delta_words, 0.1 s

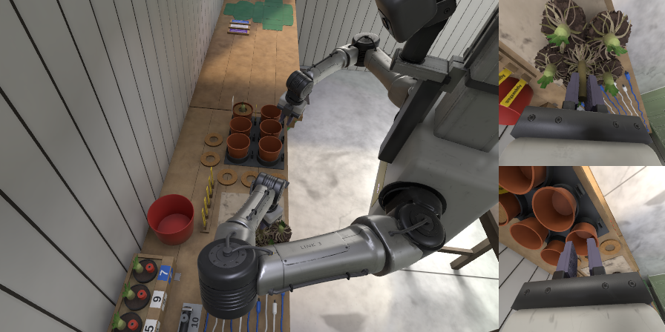R 192 764 901, -11 99 7, 86 13 -50, 20. L 89 809 464, 0 100 0, 66 0 -75, 13. Base. Camera 956, 4 76 65, 100 -6 0

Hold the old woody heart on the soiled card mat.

R left 1 tipaway 0 L left 10 up 15 away 16 cw 4 close 13 B500500500
